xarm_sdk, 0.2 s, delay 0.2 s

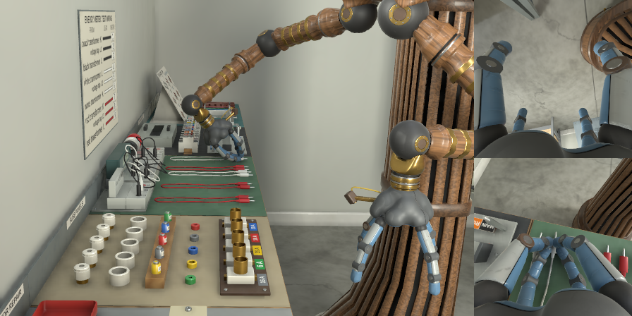R 472 -459 23, -66 -16 -73, 33 81 -48, 11, tips 0 -12 177, 10 1 177, 4 18 177, -15 -3 178. L 158 597 51, 0 0 -100, 45 -89 0, 195, tips 0 110 179, 110 0 179, 0 -110 179, -110 0 179. Base. Camera 550 1700 576, -3 -97 -25, -100 3 3
right.set_servo_cartesian([472.2, -458.9, 23.2, -146.8, -28.9, 140.1])
right.set_gripper_position(46)
right.move_thumb(0.0, -11.7, 177.0)
right.move_index(10.5, 1.0, 176.6)
right.move_middle(3.8, 18.4, 177.5)
right.move_ring(-15.1, -2.5, 177.9)
left.set_servo_cartesian([157.9, 596.9, 51.1, 179.9, -0.1, 26.8])
left.set_gripper_position(850)
left.move_thumb(0.0, 109.8, 178.8)
left.move_index(109.8, 0.0, 178.8)
left.move_middle(0.0, -109.8, 178.8)
left.move_ring(-109.8, 0.0, 178.8)
base.move(0.0, 0.0, 0.0)

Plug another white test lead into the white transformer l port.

right.set_servo_cartesian([473.1, -465.7, 43.5, -146.8, -28.8, 134.6])
right.set_gripper_position(0)
right.move_thumb(0.0, -11.0, 177.2)
right.move_index(8.9, -0.2, 176.2)
right.move_middle(-0.2, 15.3, 176.4)
right.move_ring(-11.2, -0.5, 176.0)
left.set_servo_cartesian([157.8, 596.9, 51.3, 179.8, -0.1, 26.8])
